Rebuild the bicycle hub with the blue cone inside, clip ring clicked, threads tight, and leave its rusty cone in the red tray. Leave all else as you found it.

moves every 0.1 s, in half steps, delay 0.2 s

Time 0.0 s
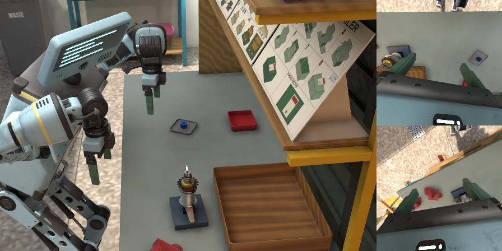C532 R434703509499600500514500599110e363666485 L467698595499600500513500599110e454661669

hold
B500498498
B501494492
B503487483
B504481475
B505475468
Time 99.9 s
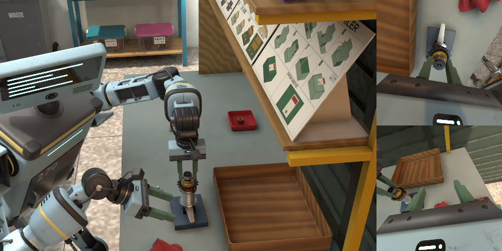C532 R486712479586550511513500401070e377719441 L495729532500600500404500471033e480682607

L500500500499386502500
L500500500500384500500
L500500500500384500500e491480500
L500500500500384500500
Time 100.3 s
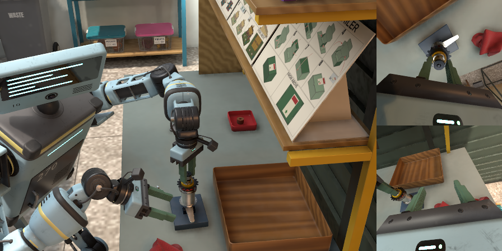C532 R486712479586550511513500401070e377719441 L495729532500600500459500409033e479679607

L500500500499384502500
L500498500499384502500
L500500500500384500500
L500500500500388500500e488478497
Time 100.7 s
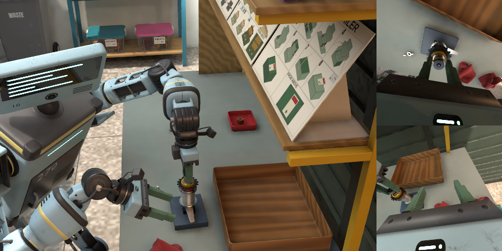C532 R486712479586550511513500401070e377719441 L495729532499600500552500415033e477675607

L500500500500404500500
L500498500500424500500
L500500500499448502500
L500500500499468502487
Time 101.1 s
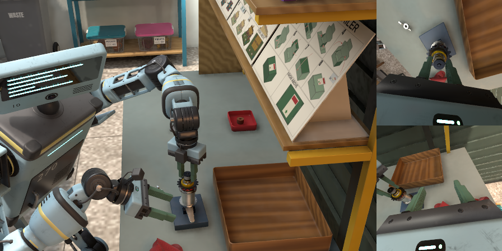C532 R485712479586550511513500401070e377719441 L495729532500600500593500464033e475671606

L502500501500486500500
hold
hold
hold
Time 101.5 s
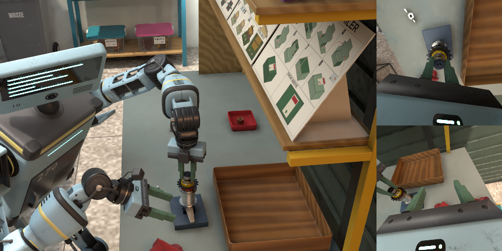C532 R485712479586550511513500401070e377719441 L495729532499600500596501474024e474671606

L500500500500500500494
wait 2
L500500500500548500500
L500500500501594498500
L500500500501614498500
L502500501501616498500
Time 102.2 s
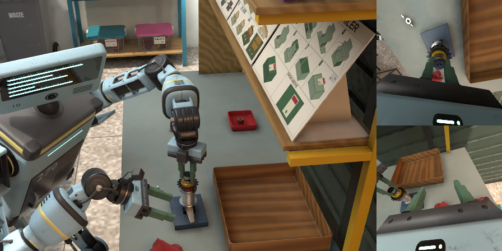C532 R486712479586550511513500401070e377719441 L495729532500600500576501435024e476673607

L503500499500616500500e507514503
L503500499500614500500
L503500499499616497500
L503500499499616497500
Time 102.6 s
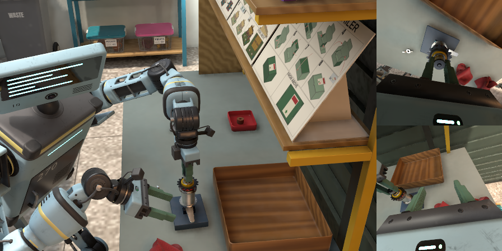C532 R485712480586550511513500401070e377719441 L495729532499600500500500400024e477676607

L501500498501616498500
L501500498501616498500
L502500496501616498500e503510499
L502500496501616498500
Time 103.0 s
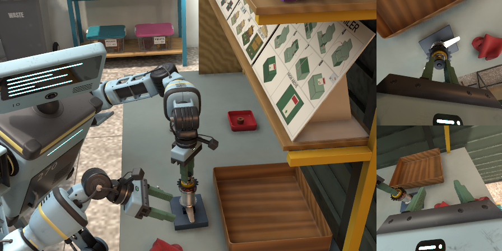C532 R486712480586550511513500401070e377719441 L495729532499600500424500435024e479680608

L502500496501616498500
L502500496498616499500
L500500496498616499500
L500500496499616497500
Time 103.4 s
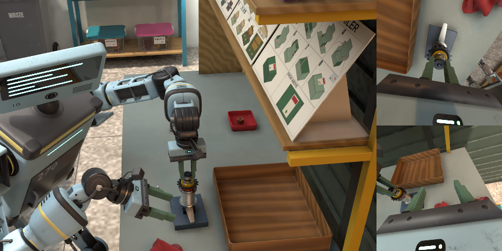C532 R485712480586550511513500401070e377719441 L495729532499600500400499504024e480683607

L500500496501616498500e500506500
L499500497501616498500
L499500497500616500500
L499500497500616500500
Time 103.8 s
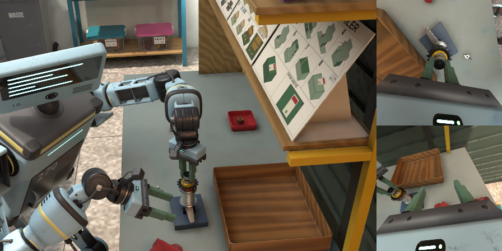C532 R486713480586551511513500401070e377719441 L495729532500600500438500578024e481685607

L499500497500616500500
L499500497500616500500
L498500499500616500500e501502498
L498500499501612498500
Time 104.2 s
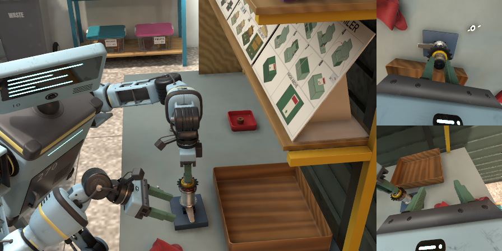C532 R486712479586550511513500401070e377719441 L495729532500600500518500598024e482688607

L498500499501598498500
L498500499500578500500
L498500499500552500500
L498500499500530500510
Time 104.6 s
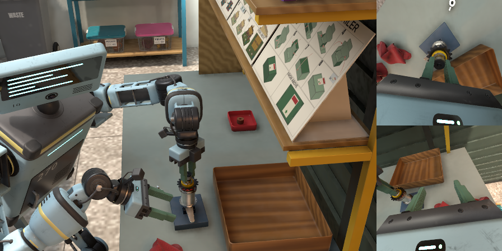C532 R486713479586550511513500401070e377719441 L495729532500600500579500562024e482689607

L498500499500516500509
L500500500
hold
L502500501500490500500
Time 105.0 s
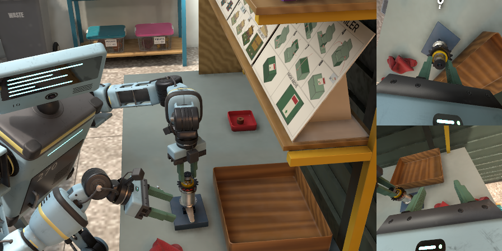C532 R485712479586550511513500401070e377719441 L495729532499600500587501549033e482690607

L500500500500450500500
L500500500500410500500
L500500500500390500500
L500500500500384500500e496486503
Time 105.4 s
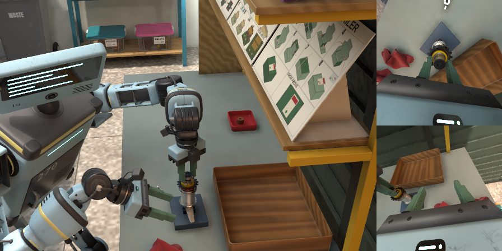C532 R486713479586550511513500401070e377719441 L495730532500600500565500576033e482689607

L500500500499384502500
L500500500499384502500
L500500500500384500500
L500500500498384499500
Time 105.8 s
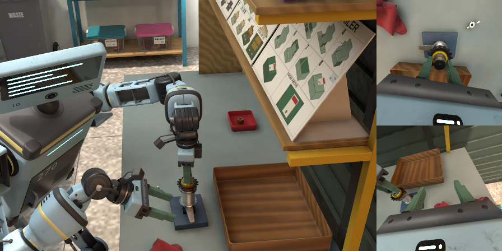C532 R485712479586550511513500401070e377719441 L495730532499600500485500599033e481687607

L500500500498384499500e496482505
L500500500499384502500
L500498500499384502500
L500500500499386502500
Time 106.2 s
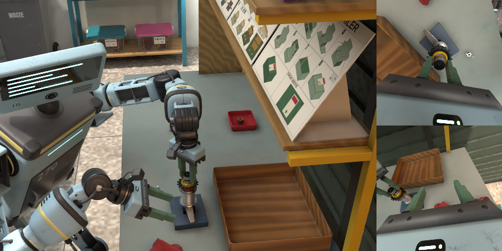C532 R486713479586550511513500401070e377719441 L495730532500600500415500553033e480684607

L500500500500386500500
L500500500500384500500
L500498500498384499500
L500500500500384500500e493482501
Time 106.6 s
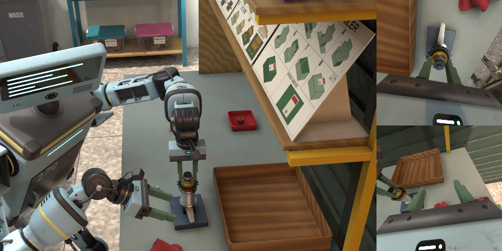C532 R486712479586550511513500401070e377719441 L495729532500600500404500471033e480682607

L500500500499384502500
L500500500499384502500
L500500500500384500500
L500500500500384500500e492482498
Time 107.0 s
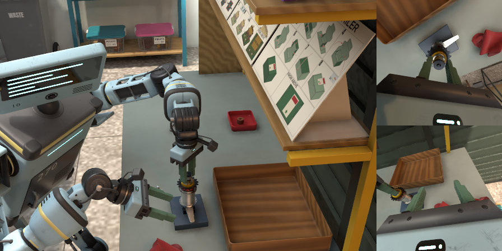C532 R485712479586550511513500401070e377719441 L495730532499600500460500408033e479679607

L500500500500384500500
L500500500499384502500
L500498500497384501500
L500500500500388500500e489480499
